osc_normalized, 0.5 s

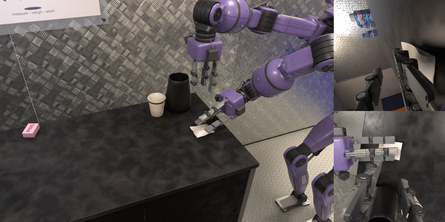R 776 -74 1062, 0 0 -100, 100 3 0, 38. L 765 -40 924, 95 24 -20, -20 -5 -98, 26. Camera 1194 672 1536, -30 -77 -57, -93 36 1

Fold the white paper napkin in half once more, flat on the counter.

[-0.040, -0.013, 0.013, 0.000, 0.000, 0.000, 0.41, -0.041, -0.006, 0.050, 0.003, 0.010, -0.031, 0.59]
